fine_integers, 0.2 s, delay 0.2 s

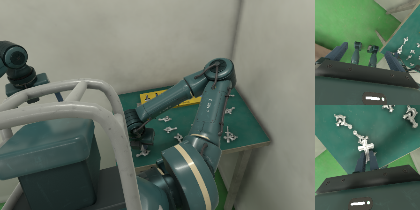R 350 -211 34, 22 -17 -96, -60 -80 0, 13. L 457 57 262, 0 0 -100, 0 -100 0, 110. Base. Camera -193 -57 773, 67 -28 -69, -45 -89 -7
34987,-21053,3424,28727,-9468,4009,1272,45681,5747,26173,31409,23,-5,11000,0,0,0

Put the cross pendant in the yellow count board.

38005,-28234,5419,29112,-8540,4066,41,45673,5732,26183,31411,16,2,11000,1,7,0
